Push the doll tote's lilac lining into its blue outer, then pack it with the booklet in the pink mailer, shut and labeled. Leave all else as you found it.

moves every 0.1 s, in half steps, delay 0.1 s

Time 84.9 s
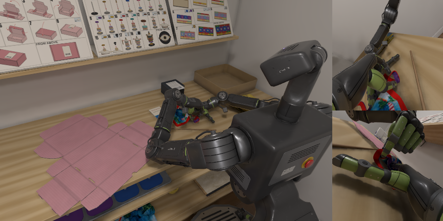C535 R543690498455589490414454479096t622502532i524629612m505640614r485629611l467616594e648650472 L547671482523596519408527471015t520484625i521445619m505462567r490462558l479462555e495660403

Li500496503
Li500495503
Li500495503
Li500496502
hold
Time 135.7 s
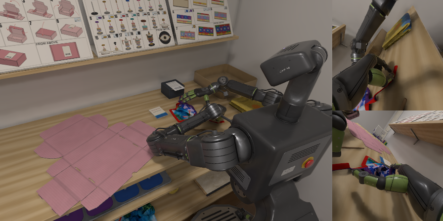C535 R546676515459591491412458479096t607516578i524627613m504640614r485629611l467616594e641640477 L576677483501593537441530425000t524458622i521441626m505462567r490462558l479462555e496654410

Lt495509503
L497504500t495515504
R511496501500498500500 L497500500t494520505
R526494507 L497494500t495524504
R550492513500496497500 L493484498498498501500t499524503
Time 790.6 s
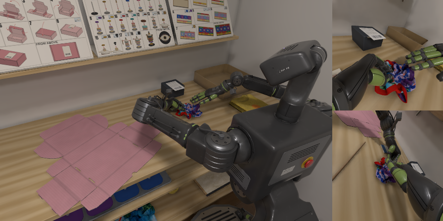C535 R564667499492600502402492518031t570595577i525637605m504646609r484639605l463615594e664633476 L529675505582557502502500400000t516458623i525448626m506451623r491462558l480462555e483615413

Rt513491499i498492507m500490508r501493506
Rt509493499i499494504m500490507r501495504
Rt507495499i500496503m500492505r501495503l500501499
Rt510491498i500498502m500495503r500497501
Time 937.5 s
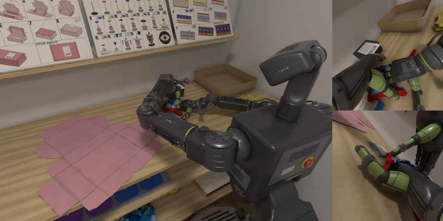C535 R527690508471594519412466534096t620535537i526642600m504649606r483644598l476537555e636651472 L523664511524597494481499402096t515513623i522382618m504378622r485369610l464381590e488620417

L504454517497506513500
L516456513499504511500
L523462509499502511500
Re500500500 L524472506498500510500e523470518
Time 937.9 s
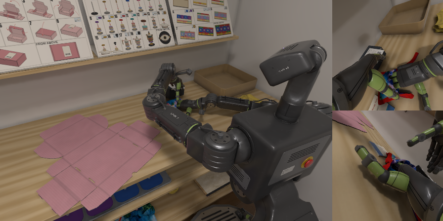C535 R527690508471594519412466534096t620535537i526642600m504649606r483644598l476537555e636651472 L523655514517598491477495403096t515513623i522382618m504378622r485369610l464381590e492615422

L518482503498500507500
L508490501
hold
hold
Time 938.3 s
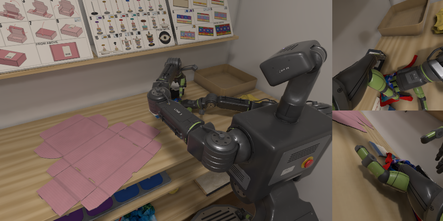C535 R527690508471594519412466534096t620535537i526642600m504649606r483644598l476537555e636651472 L527651515512599490477493403096t515513623i522382618m504378622r485369610l464381590e496610424

hold
L500496494503500500500
R503498497 L499496493506498498500
R507498496 L499498490509498498500
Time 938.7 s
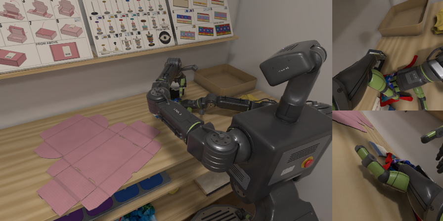C535 R527690508471594519412466534096t620535537i526642600m504649606r483644598l476537555e636651472 L527651515512599492478495403096t515513623i522382618m504378622r485369610l464381590e494611423

R510498497 L500498487512496498500
R509496495500500497500 L500498487514496498500
R507496496 L498498486516496497500
R509496498 L500498484515496496500
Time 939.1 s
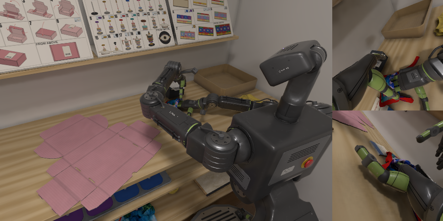C535 R529690508472594519412467534096t620535537i526642600m504649606r483645598l476537555e638651472 L527651513513599501480504402096t515513623i522382618m504378622r485369610l464381590e489612419

R510498497e508494504 L500498484515496496500
R510498497 L500500484516496497500
R510496497 L500500484516496497500
R510498497499500498500 L501500486513496497500
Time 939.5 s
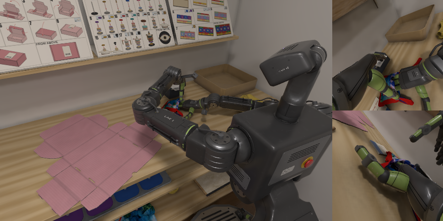C535 R531690508472594519412467534096t620535537i526642600m504649606r483645598l476537555e640650473 L526651511516598513483516403096t515513623i522382618m504378622r485369610l464381590e483615413

R510498497 L503502487513498497500
R510498497 L505506488513498497500
R510498497 L508508491513496497500
R510498497 L511512491513496497500
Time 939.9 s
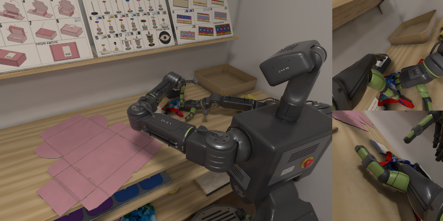C535 R533690507473595518412468534096t620535537i526642600m504649606r483645598l476537555e642650473 L527653509518595525487528405096t515513623i522382618m504378622r485369610l464381590e478619407

R510498497 L511514491512496498500
R510498497 L512514493512498498500e495516491
R512498498 L513514494512498498500e496516493
R512498498 L512516493512496498500
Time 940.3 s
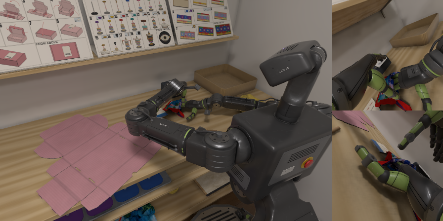C535 R536690507473595518412468534096t620535537i526642600m504649606r483645598l476537555e644651473 L530656508519592534489536407096t515513623i522382618m504378622r485369610l464381590e477623404

R510496497 L512516493512496498500
R509496495 L512514493512498498500
R509498498 L512512493512498498500
R507498499 L508508494509498498500
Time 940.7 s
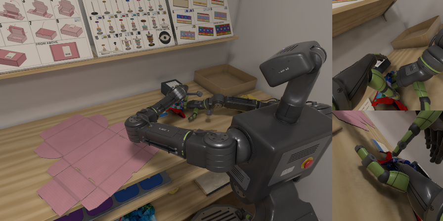C535 R538690506473595518412468534096t620535537i526642600m504649606r483645598l476537555e646651472 L532660507519589542492544411096t515513623i522382618m504378622r485369610l464381590e476630402

R504498499 L505504496504498499500
R503498497
hold
L502498499
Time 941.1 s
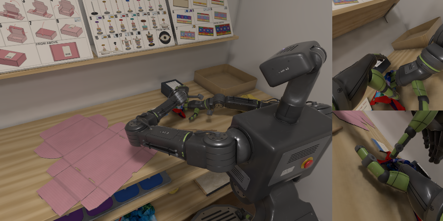C535 R538690506473595518412468534096t620535537i526642600m504649606r483645598l476537555e647651472 L533660506519588544493546412096t515513623i522382618m504378622r485369610l464381590e477632401

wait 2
L499502498
L497506497
L492512496
L489516496
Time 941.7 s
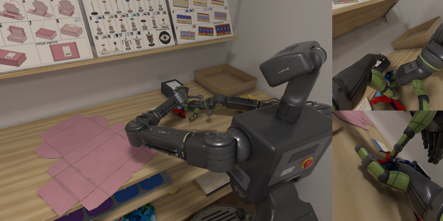C535 R538690506473595518412468534096t620535537i526642600m504649606r483645598l476537555e647651472 L532661506519588544493546411096t515513623i522382618m504378622r485369610l464381590e477633401

L489518496
L492518496
L495518497
L497516497
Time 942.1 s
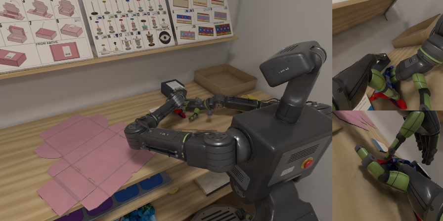C535 R538690506473595518412468534096t620535537i526642600m504649606r483645598l476537555e647651472 L530665506519588544493546412096t515513623i522382618m504378622r485369610l464381590e476635399

L500514497
L502514499
L502514499
L502512499
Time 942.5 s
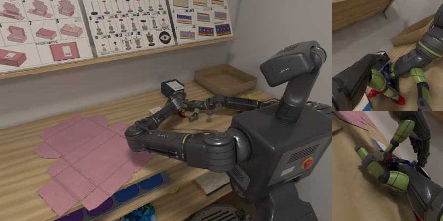C535 R538690506473595518412468534096t620535537i526642600m504649606r483645598l476537555e647651472 L530669506519588544493546411096t515513623i522382618m504378622r485369610l464381590e477637399

L502508499
L502508499
hold
hold
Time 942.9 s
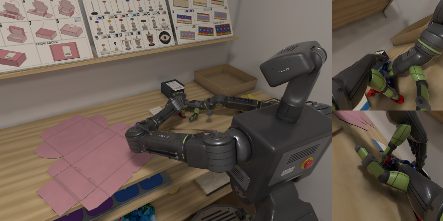C535 R538690506473595518412468534096t620535537i526642600m504649606r483645598l476537555e647651472 L530671506519588544493546411096t515513623i522382618m504378622r485369610l464381590e477638399

R502496499501498502500
R500494497501496504500
R499492496502494506500 L502506499503500500500
R498492494504494507500
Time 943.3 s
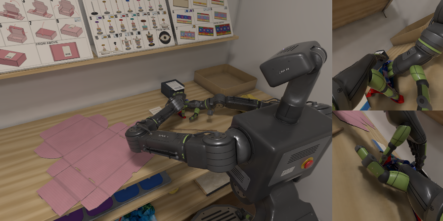C535 R538689506471594518412466532096t620535537i526642600m504649606r483645598l476537555e648651472 L530671506519588544493546411096t515513623i522382618m504378622r485369610l464381590e477638399

R494492492504494507500
R491492495502494506500
R487496497501496504500
R489498499501496504500
